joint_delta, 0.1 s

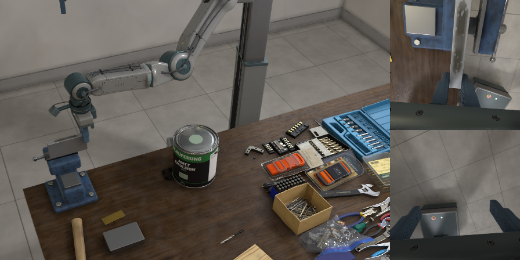R joints 47 0 67 0 -114 0, 725 -239 237, 0 0 -100, 0 -100 0, 110. L joints 44 36 51 25 -99 -6, 648 621 182, -1 0 -100, 28 -96 0, 17. Torso joints 930. Camera 557 1975 1345, -16 -75 -65, -98 17 4

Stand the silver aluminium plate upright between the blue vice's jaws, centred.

R499499504500498500500 L528474473472511502483
